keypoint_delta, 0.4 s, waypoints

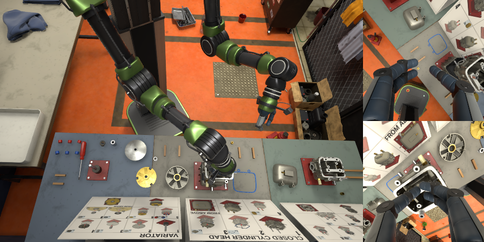R 175 826 155, 1 100 -1, -85 1 53, 1, tips 0 -14 145, 12 1 142, -12 7 144. L 370 768 331, 18 93 -32, -67 -12 -73, 21, tips 0 20 146, 12 -18 146, -12 -18 146. Base. Camera 1080, 4 91 41, 100 -4 0

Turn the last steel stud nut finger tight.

R499502501522501486473500517t500495500i500530506m500520504 L500500499502501505495500499t500499499m500500501 B500500500
